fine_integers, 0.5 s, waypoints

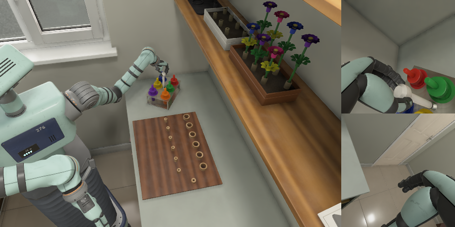R 480 38 364, 0 0 -100, 100 0 0, 81, tips 13 -10 103, 18 89 104, 3 90 105. L -94 773 194, 0 3 -100, 5 -100 -3, 21, tips 13 -23 104, 18 -56 105, 3 -57 105. Base. Camera 800 37 1096, -50 45 -74, 66 75 1
48046,3832,36356,22219,22204,-5,8060,1260,-1033,10330,1784,8897,10428,338,8962,10529,-9379,77329,19375,-31144,-801,17,2094,1274,-2326,10411,1782,-5622,10503,298,-5737,10509,0,0,0

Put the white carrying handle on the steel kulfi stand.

48058,3821,36349,22218,22203,-9,8060,1258,-1031,10331,1785,8895,10429,337,8960,10529,-9457,77298,19501,-31140,-802,20,2534,1266,-2160,10432,1799,-5918,10517,287,-6008,10513,-3,2,-2
